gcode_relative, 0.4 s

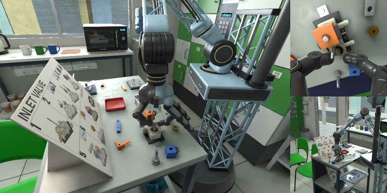R 415 420 65, -4 0 -100, -100 2 4, 17, tips 0 -21 158, 30 124 157, 0 19 160, -30 124 157. Camera 445 834 427, 2 -86 -50, -100 -4 2

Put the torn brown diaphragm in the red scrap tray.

G91 G1 X-0.2 Y0.1 Z-8.1 A0.0 B0.0 C0.0 S15.0
M100 (thumb) 0.0 2.5 0.5
